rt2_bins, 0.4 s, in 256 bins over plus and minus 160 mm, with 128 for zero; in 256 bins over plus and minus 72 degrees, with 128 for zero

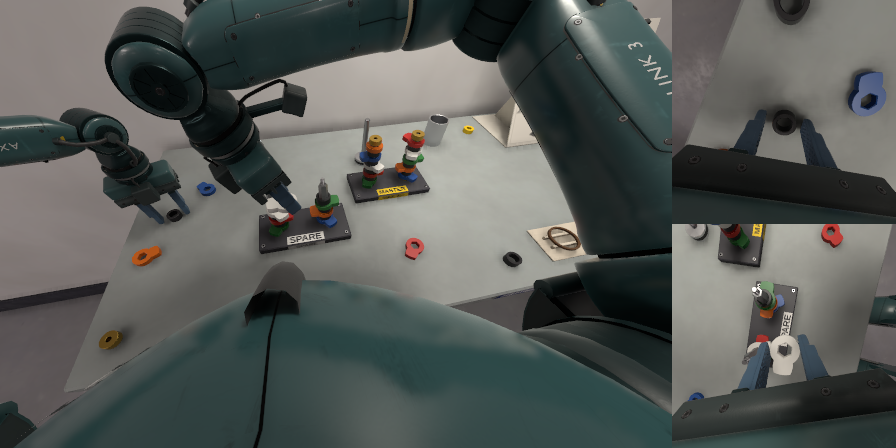R 365 15 159, 13 -32 -94, -93 -38 0, 37. L 508 298 16, 1 0 -100, 34 -94 0, 46. Base. Head -11 53. Camera 102 -15 425, 58 -12 -80, -20 -98 0

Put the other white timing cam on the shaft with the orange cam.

0 161 89 139 128 128 196 255 128 128 128 128 128 128 148 128 128 128 128 128
